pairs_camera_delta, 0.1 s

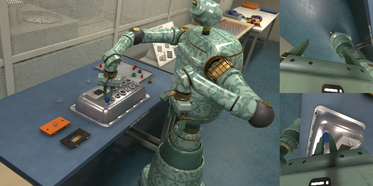R -164 21 1398, -15 86 49, -99 -12 -8, 16. L 144 122 1130, -15 86 48, -22 -50 84, 110. Base. Camera 839, 15 -86 -48

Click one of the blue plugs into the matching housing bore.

R: position x=+0 y=+4 z=+2 grip=-16 | L: position x=+0 y=+0 z=+0 | base forward=+0 left=+0 turn_left=+0.0
